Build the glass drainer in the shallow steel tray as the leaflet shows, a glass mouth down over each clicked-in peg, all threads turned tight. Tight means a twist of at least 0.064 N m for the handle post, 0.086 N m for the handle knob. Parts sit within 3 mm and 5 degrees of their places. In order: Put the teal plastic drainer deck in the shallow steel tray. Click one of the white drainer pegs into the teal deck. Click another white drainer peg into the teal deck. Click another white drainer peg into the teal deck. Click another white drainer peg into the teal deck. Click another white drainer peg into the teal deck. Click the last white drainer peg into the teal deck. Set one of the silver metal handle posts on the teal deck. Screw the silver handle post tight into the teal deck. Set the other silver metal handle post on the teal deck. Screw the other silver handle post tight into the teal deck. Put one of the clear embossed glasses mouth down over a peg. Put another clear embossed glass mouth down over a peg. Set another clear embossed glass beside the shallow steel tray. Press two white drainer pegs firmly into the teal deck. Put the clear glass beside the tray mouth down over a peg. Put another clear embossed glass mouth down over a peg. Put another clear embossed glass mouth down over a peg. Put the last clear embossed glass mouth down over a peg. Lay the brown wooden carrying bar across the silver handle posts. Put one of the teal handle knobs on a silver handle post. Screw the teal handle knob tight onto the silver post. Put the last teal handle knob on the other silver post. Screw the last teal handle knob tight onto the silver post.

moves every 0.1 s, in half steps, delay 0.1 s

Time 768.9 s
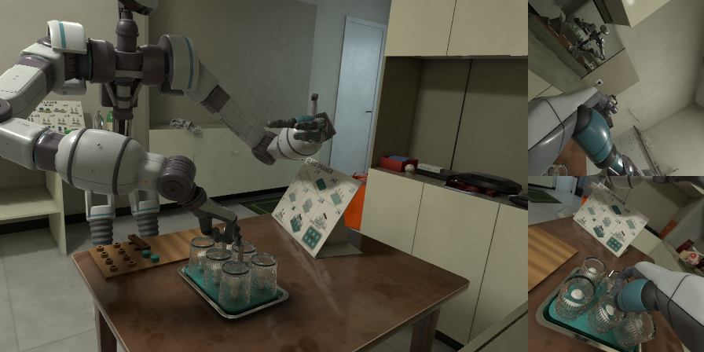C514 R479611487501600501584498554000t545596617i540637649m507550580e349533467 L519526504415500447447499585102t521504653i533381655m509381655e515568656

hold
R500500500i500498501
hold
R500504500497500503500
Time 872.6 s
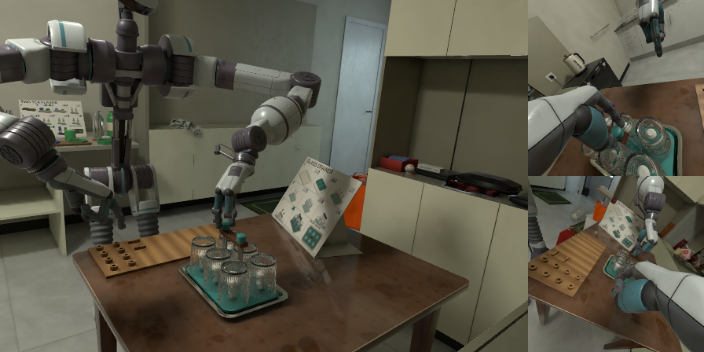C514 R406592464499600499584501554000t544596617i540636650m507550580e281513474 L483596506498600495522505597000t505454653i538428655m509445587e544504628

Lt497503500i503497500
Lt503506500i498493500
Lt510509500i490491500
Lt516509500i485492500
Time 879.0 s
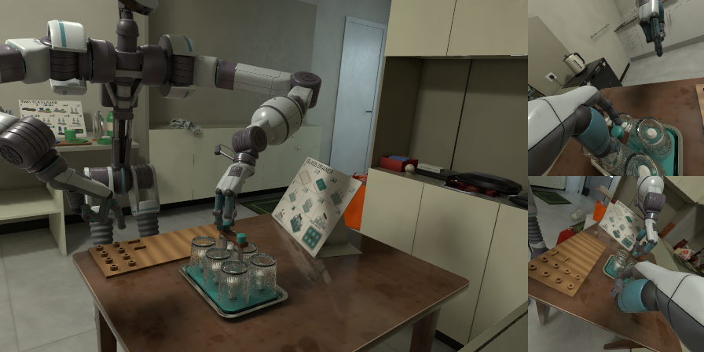C514 R406592464499600499584501554000t544596617i540636650m507550580e281513474 L483596506498600495522505597013t518464653i527417655m509445587e544504628

Lt505494499i497506499
Lt502490498i500510498
Lt499490498i501510498
hold
Lt497491499i503510498
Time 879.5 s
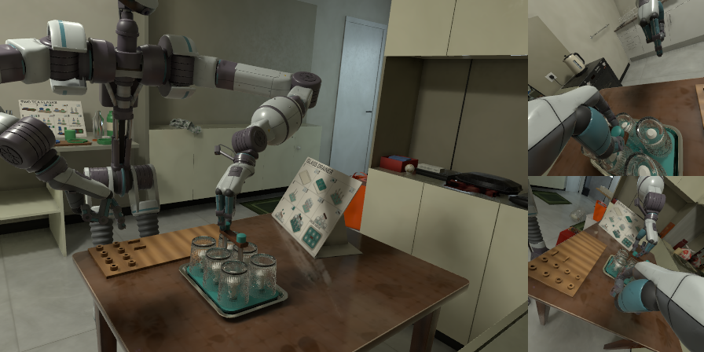C514 R406593464499600499584501554000t544596617i540636650m507550580e281513474 L483596505498600495522505597009t521461652i524420655m509445587e544504628

Lt496491499i504510498
Lt495490499i506511498
Lt495489498i506512497
Lt496488498i505512497
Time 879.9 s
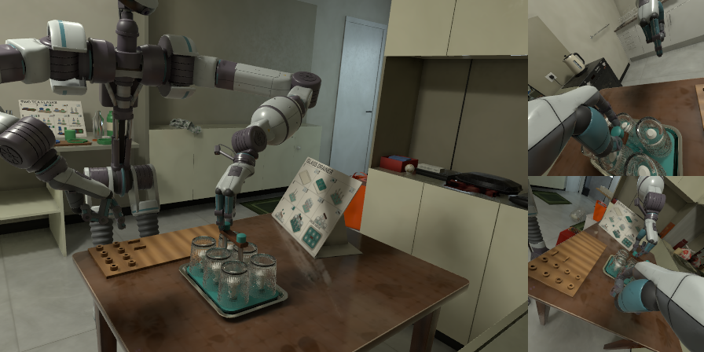C514 R406592464499600499584501554000t544596617i540636650m507550580e281513474 L483596506498600495522505597006t514460653i530421655m509445587e544504628

Lt498488498i504512497
Lt500488499i502512498
Lt497497500i503503500
Lt495500500i503500500
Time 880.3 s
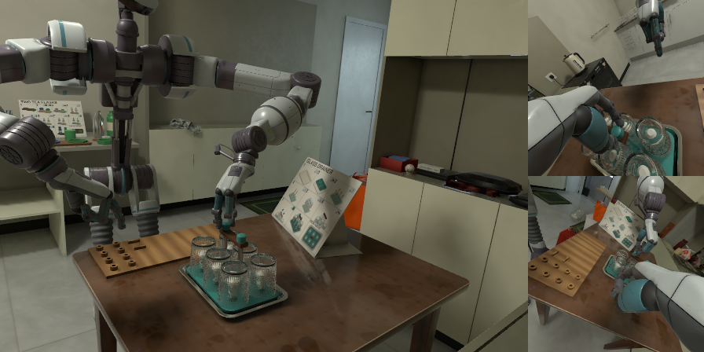C514 R406592464499600499584501554000t544596617i540636650m507550580e281513474 L483596506498600495522505597000t507455653i538427655m509445587e544504628

Lt496502500i504498500
Lt499504500i501496500
Lt506507500i494493500
Lt513509500i487491500
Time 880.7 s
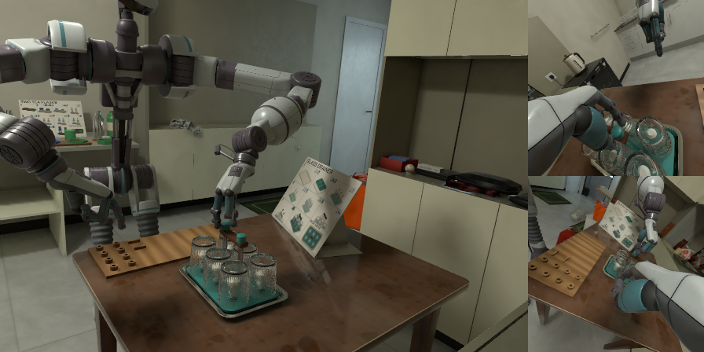C514 R406593464499600499584501554000t544596617i540636650m507550580e281513474 L483596505498600495522505597002t504457653i540425655m509445587e544504628

Lt516508500i485493500
Lt512503500i489498500
Lt506497499i495504499
Lt503491498i499509498
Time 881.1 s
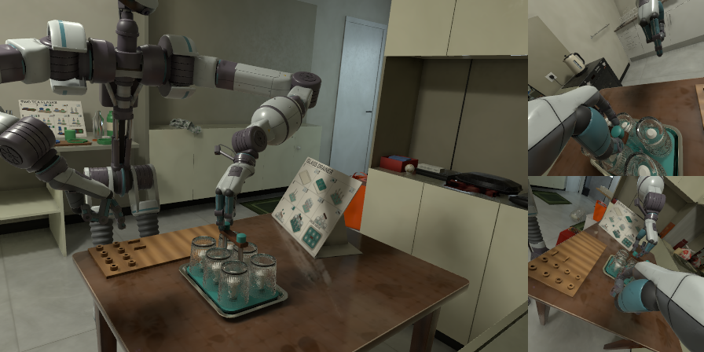C514 R406592464499600499584501554000t544596617i540636650m507550580e281513474 L483596506498600495522505597013t520465653i524417655m509445587e544504628

Lt502490498i501511498
Lt499491498
Lt498492498i503509498
Lt496491499i504510498
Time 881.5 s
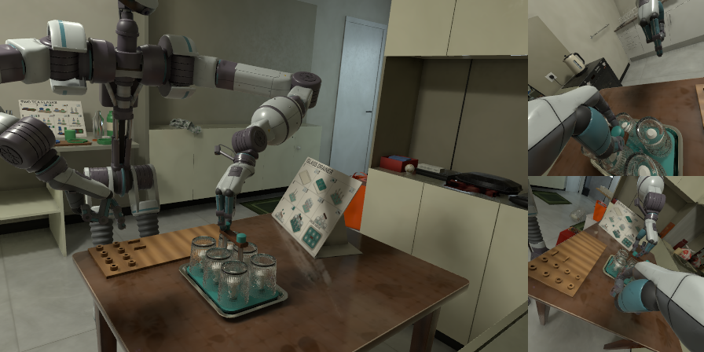C514 R406593464499600499584501554000t544596617i540636650m507550580e281513474 L483596505498600495522505597008t520461652i524420655m509445587e544504628

Lt495490499i505510498
Lt495489499i505511498
Lt496488498i506512497
Lt497488498i505512497
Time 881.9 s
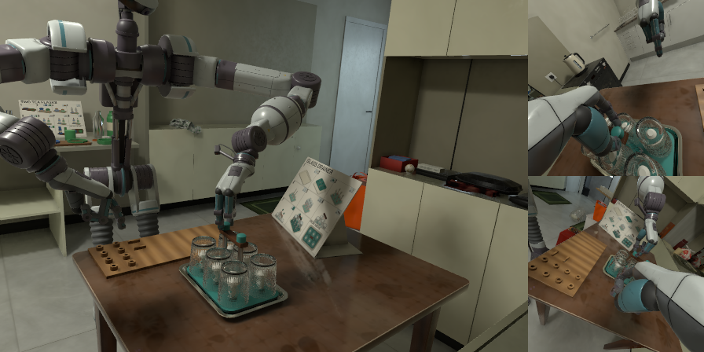C514 R406592464499600499584501554000t544596617i540636650m507550580e281513474 L483596506498600495522505597004t512458653i532423655m509445587e544504628

Lt499488498i503512497
Lt500489499i500511498
Lt497498500i503502500
Lt495501500i504499500
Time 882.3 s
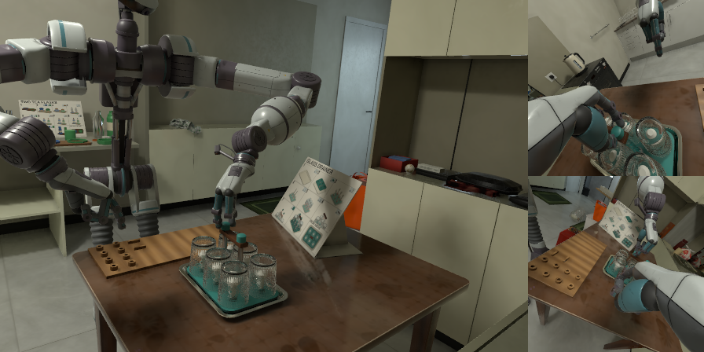C514 R406592464499600499584501554000t544596617i540636650m507550580e281513474 L483596506498600495522505597000t506454653i538428655m509445587e544504628

Lt497503500i503497500
Lt503506500i498493500
Lt511509500i490491500
Lt516509500i485492500
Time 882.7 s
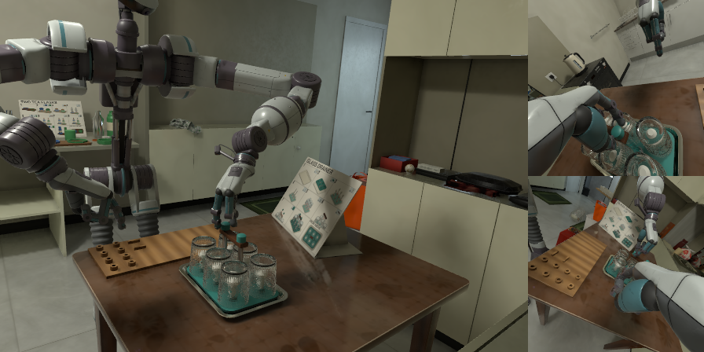C514 R406593464499600499584501554000t544596617i540636650m507550580e281513474 L483596505498600495522505597006t508460653i537421655m509445587e544504628

Lt514505500i487496500
Lt508499499i492502499
Lt504493499i498507499
Lt502490498i500510498
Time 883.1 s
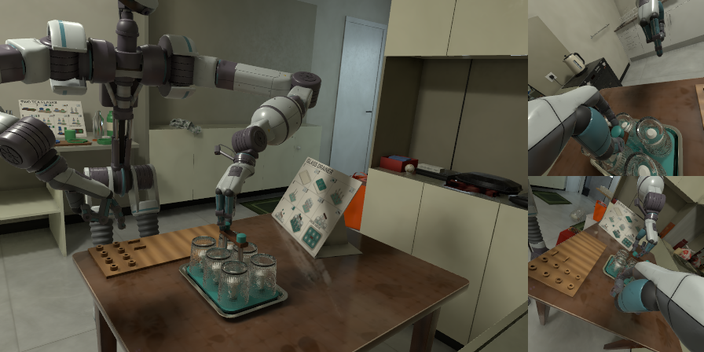C514 R406592464499600499584501554000t544596617i540636650m507550580e281513474 L483596506498600495522505597010t521462652i524419654m509445587e544504628

Lt499491499i501510499
Li502509498
Lt497492498i503509498
Lt496491498i505510497
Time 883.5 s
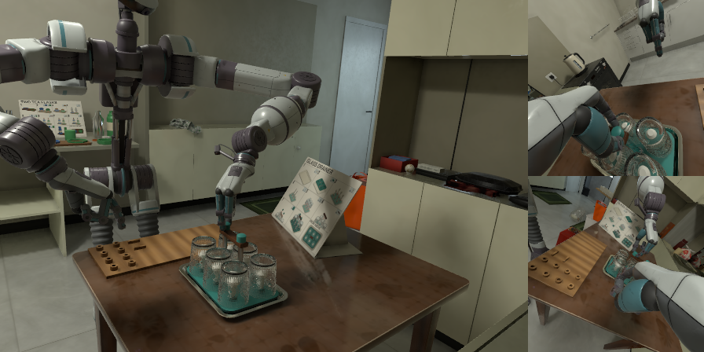C514 R406592464499600499584501554000t544596617i540636650m507550580e281513474 L483596506498600495522505597008t519461653i525420655m509445587e544504628

Lt495490498i506510497
Lt495489499i506511498
Lt496488499i505512498
Lt498488499i503512498
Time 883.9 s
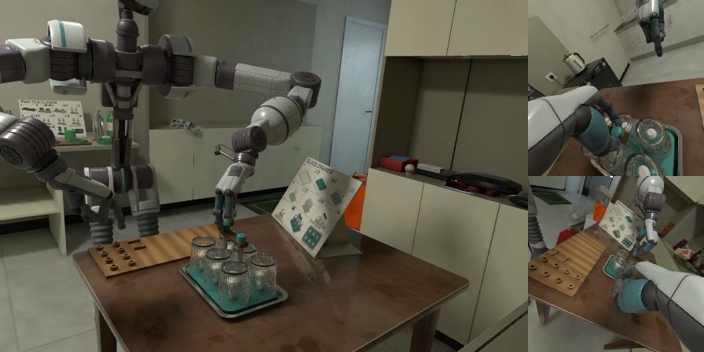C514 R406592464499600499584501554000t544596617i540636650m507550580e281513474 L483596506498600495522505597003t511458653i534424655m509445587e544504628

Lt499488499i501511498
Lt497497500i503503500
Lt496500500i504499500
Lt496502499i504498499
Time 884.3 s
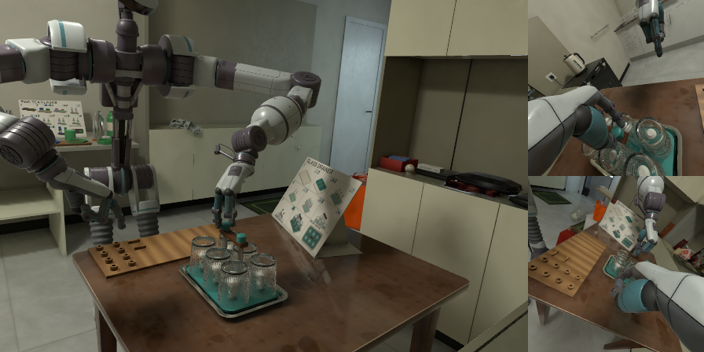C514 R406593464499600499584501554000t544596617i540636650m507550580e281513474 L483596506498600495522505597000t505455653i539427655m509445587e544504628

Lt500505499i500495499
Lt507508500i493492500
Lt514510500i486491500
Lt516508500i485493500
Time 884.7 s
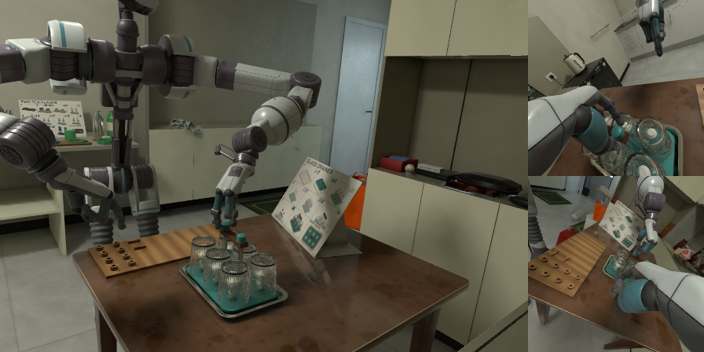C514 R406592464499600499584501554000t544596617i540636650m507550580e281513474 L483596506498600495522505597009t511462653i534419655m509445587e544504628

Lt511502500i490499500
L500502500t506495499i496506499
Lt502490499i499510499
Lt500490498i501511498
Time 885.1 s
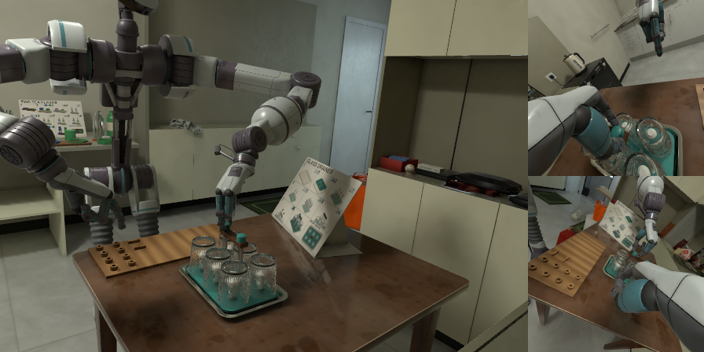C514 R406593464499600499584501554000t544596617i540636650m507550580e281513474 L483596505498600495522505597009t522462652i524420654m509445587e544504628

Lt499492498
Lt497492498i503509498
Lt496491498i504509498
Lt495490499i506510498
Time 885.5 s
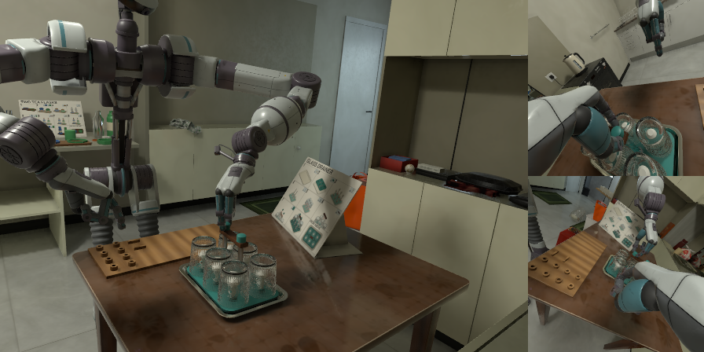C514 R406593464499600499584501554000t544596617i540636650m507550580e281513474 L483596505498600495522505597008t518461652i526420655m509445587e544504628

Lt495489499i506511498
Lt496488499i506512498
Lt497487498i504512497
Lt499488498i502512497
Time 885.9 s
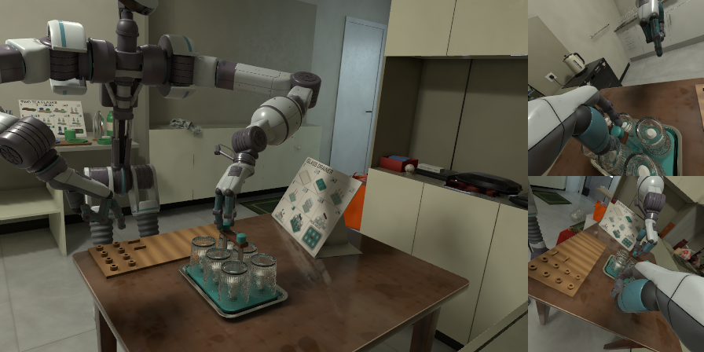C514 R406592464499600499584501554000t544596617i540636650m507550580e281513474 L483596506498600495522505597001t510457653i535425655m509445587e544504628

Lt497496500i503504500
Lt496499500i503501500
Lt495501500i504499500
Lt498503500i502497500
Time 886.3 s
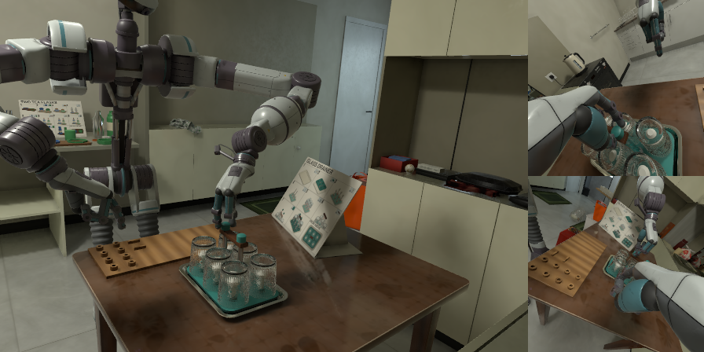C514 R406593464499600499584501554000t544596617i540636650m507550580e281513474 L483596506498600495522505597000t504455653i540427655m509445587e544504628

Lt504507500i496493500
Lt512509500i489491500
Lt516509500i485492500
Lt513504499i488497499
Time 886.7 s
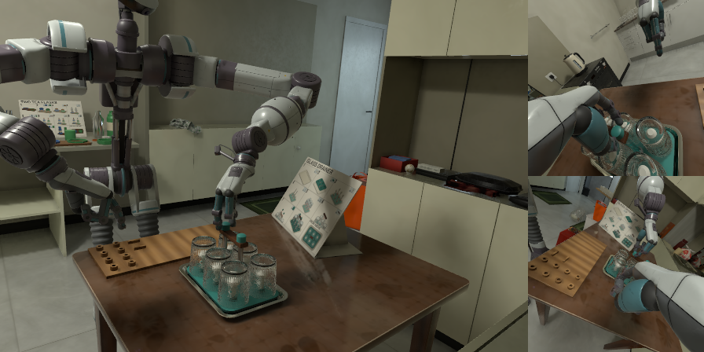C514 R406592464499600499584501554000t544596617i540636650m507550580e281513474 L483596506498600495522505597012t514463653i530418655m509445587e544504628

Lt507498499i493503499
Lt503492499i498509499
Lt502490499i500511499
Lt499492498i501510498
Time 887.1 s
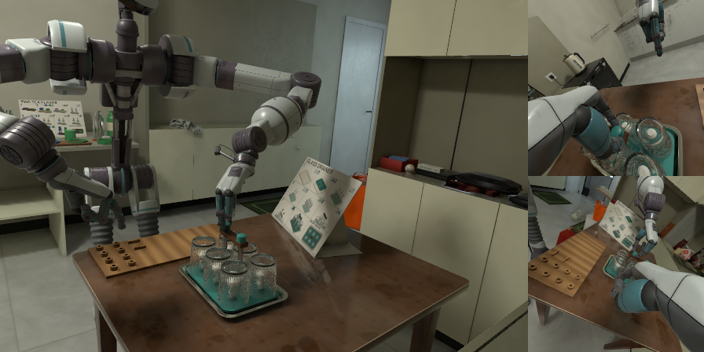C514 R406593464499600499584501554000t544596617i540636650m507550580e281513474 L483596505498600495522505597009t521461653i523420655m509445587e544504628

Lt498492498i502509498
Lt497491498i504509497
Lt496491499i506510498
Lt495489499i506511498
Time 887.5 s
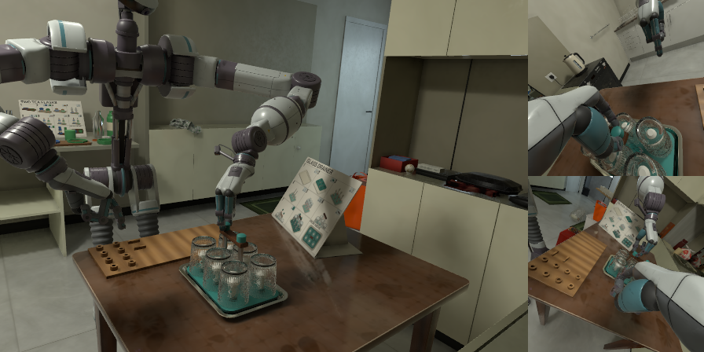C514 R406593464499600499584501554000t544596617i540636650m507550580e281513474 L483596505498600495522505597008t517461653i527421655m509445587e544504628

Lt496488499i506512498
Lt496488498i504512497
Lt498488498i503512497
Lt500489498i501511497
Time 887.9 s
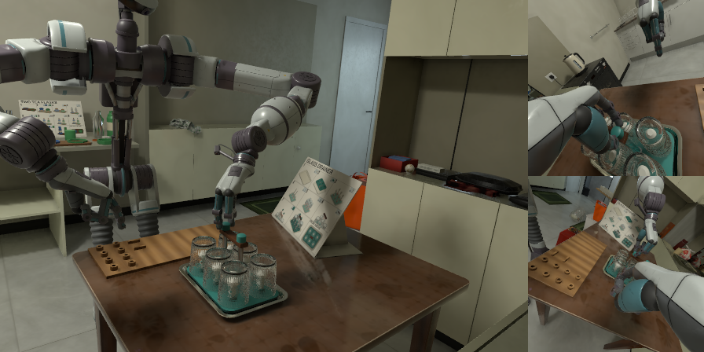C514 R406593464499600499584501554000t544596617i540636650m507550580e281513474 L483596506498600495522505597000t508456653i536426655m509445587e544504628

Lt497498500i503502500
Lt496501500i504499500
Lt496503500i503497500
Lt501506500i499495500
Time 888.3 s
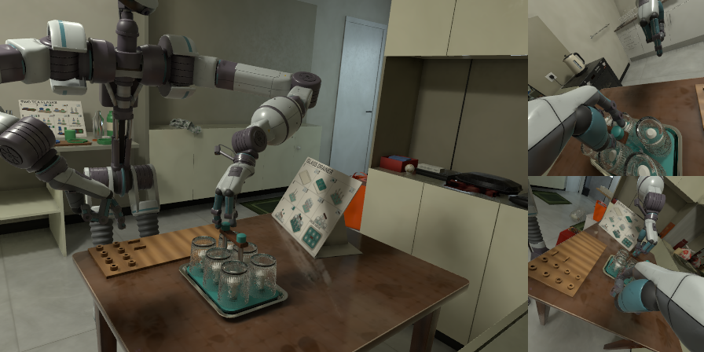C514 R406593464499600499584501554000t544596617i540636650m507550580e281513474 L483596506498600495522505597000t503455653i541426655m509445587e544504628

Lt509509500i492492500
Lt515509500i486492500
Lt515507500i486494500
Lt510501500i491500500
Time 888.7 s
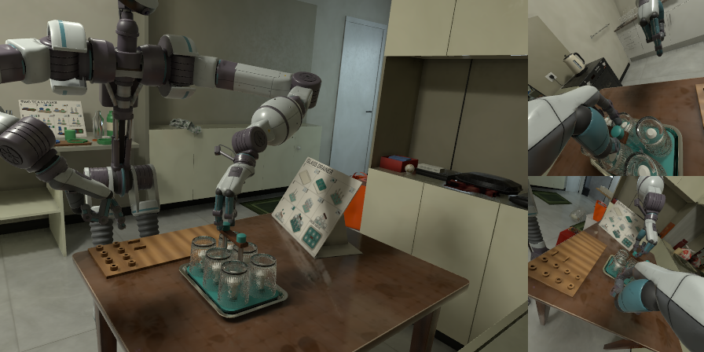C514 R406592464499600499584501554000t544596617i540636650m507550580e281513474 L483596506498600495522505597013t517465653i528417655m509445587e544504628

Lt505494499i497506499
Lt502489498i500511498
Lt499490498i501511498
hold
Lt497492499i503510498
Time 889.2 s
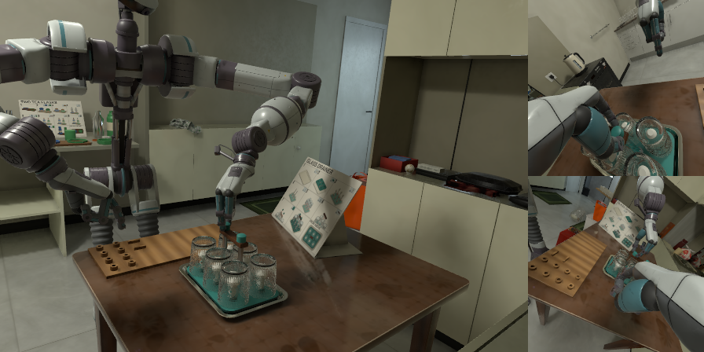C514 R406593464499600499584501554000t544596617i540636650m507550580e281513474 L483596505498600495522505597009t521461652i524420655m509445587e544504627

Lt496491499i505510498
Lt495490498i506511497
Lt495489498i506511497
Lt496488498i505512497
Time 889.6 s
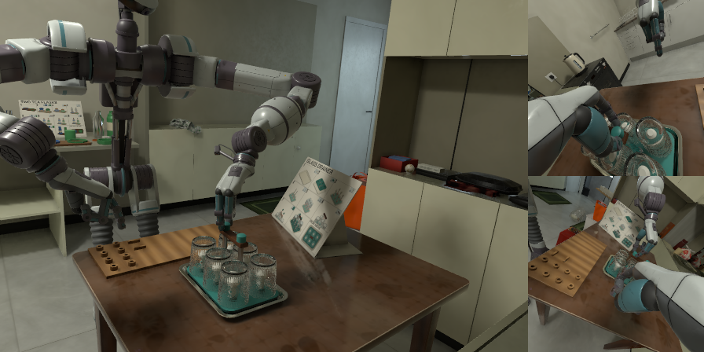C514 R406593464499600499584501554000t544596617i540636650m507550580e281513474 L483596506498600495522505597006t515460653i530421655m509445587e544504628

Lt497488499i503512498
Lt499488499i501512498
Lt496497500i502503500
Lt496500500i504500500
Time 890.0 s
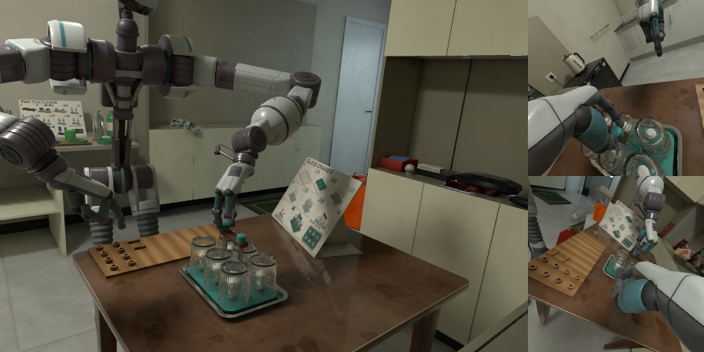C514 R406592464499600499584501554000t544596617i540636650m507550580e281513474 L483596506498600495522505597000t507455653i537427655m509445587e544504628

Lt496501500i505498500
Lt499503500i501496500
Lt506507500i495493500
Lt513509500i487491500
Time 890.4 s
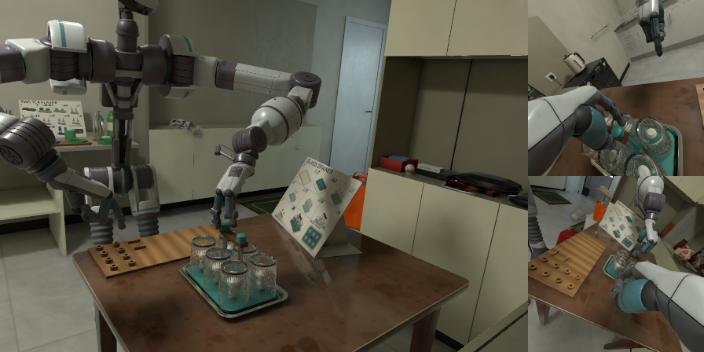C514 R406593464499600499584501554000t544596617i540636650m507550580e281513474 L483596505498600495522505597002t504457653i540424655m509445587e544504628

Lt516508500i485493500
Lt512503499i489498499
Lt507497499i495504499
Lt503491498i499509498
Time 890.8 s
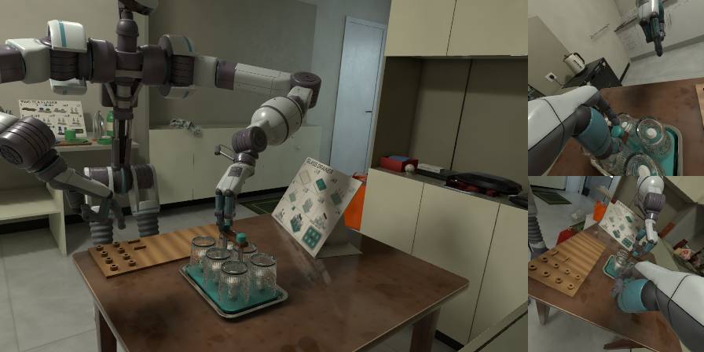C514 R406592464499600499584501554000t544596617i540636650m507550580e281513474 L483596506498600495522505597013t521464653i525417654m509445587e544504628

Lt501490499i500511499
Lt498492499i501510499
Li502510498
Lt496491498i504510497
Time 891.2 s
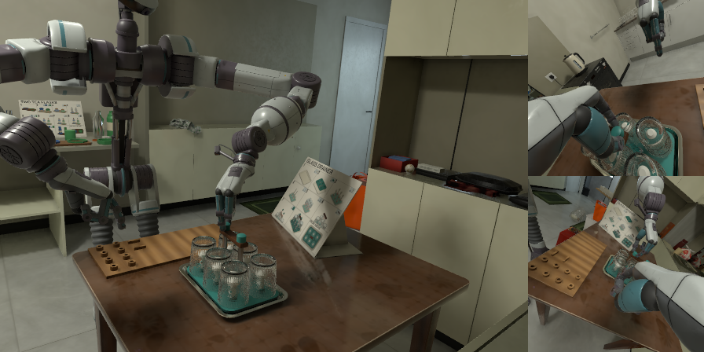C514 R406592464499600499584501554000t544596617i540636650m507550580e281513474 L483596505498600495522505597008t521461653i524420655m509445587e544504627

Lt496490498i506510497
Lt495489498i506511497
Lt496488499i506511498
Lt496488499i504512498
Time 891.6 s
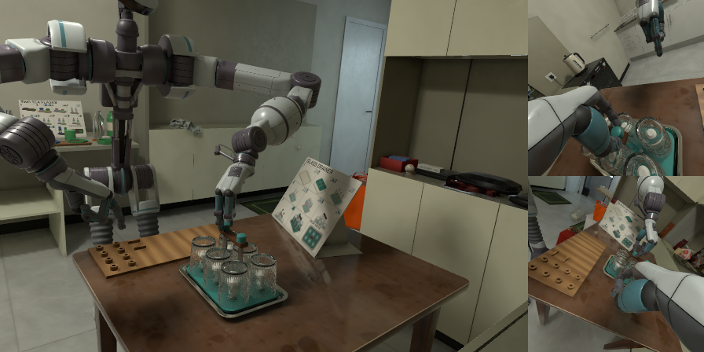C514 R406593464499600499584501554000t544596617i540636650m507550580e281513474 L483596506498600495522505597005t513459653i531422655m509445587e544504628

Lt498488499i502512498
Lt500489498i500511497
Lt496498500i503502500
Lt496501500i505499500
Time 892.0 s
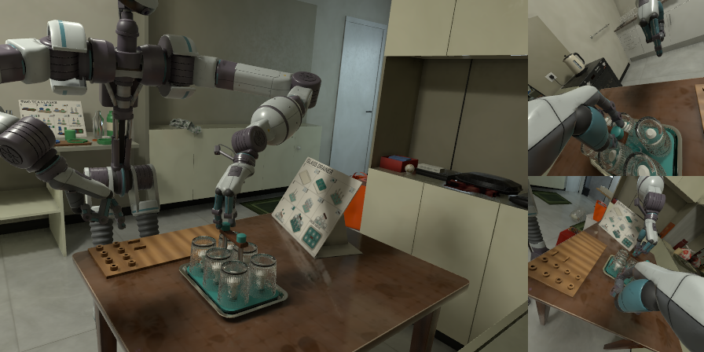C514 R406592464499600499584501554000t544596617i540636650m507550580e281513474 L483596506498600495522505597000t506454653i537428655m509445587e544504628

Lt497503500i503497500
Lt503506500i498493500
Lt510509500i490491500
Lt516509500i485492500
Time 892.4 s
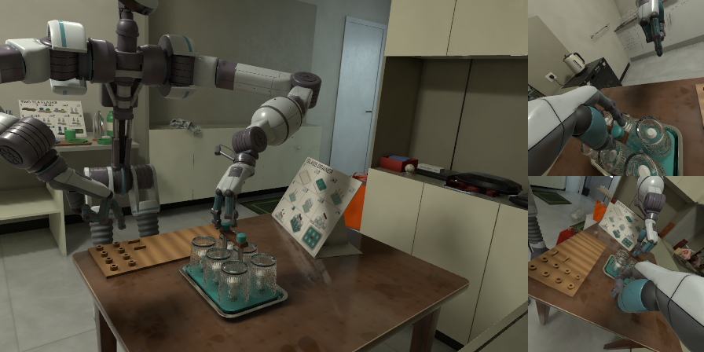C514 R406593464499600499584501554000t544596617i540636650m507550580e281513474 L483596505498600495522505597004t505458653i539423655m509445587e544504628

Lt514505499i487496499
Lt509499499i493502499
Lt504493499i498507499
Lt502490499i500510499
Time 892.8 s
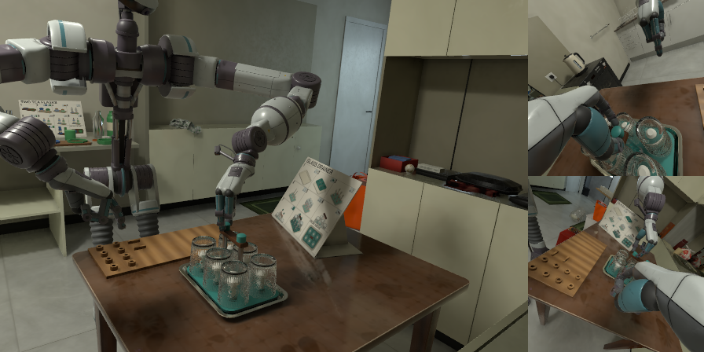C514 R406592464499600499584501554000t544596617i540636650m507550580e281513474 L483596506498600495522505597011t521463652i524418654m509445587e544504628

Lt499491499i501510499
Lt498492498i502509498
Lt497492498i503509498
Lt496491498i505510497
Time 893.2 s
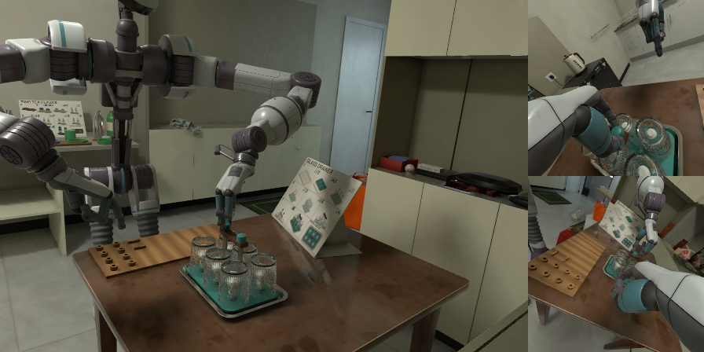C514 R406593464499600499584501554000t544596617i540636650m507550580e281513474 L483596506498600495522505597008t520461653i525420655m509445587e544504628

Lt495490498i505511497
Lt495489498i506511497
Lt496488499i505512498
Lt497488499i503512498
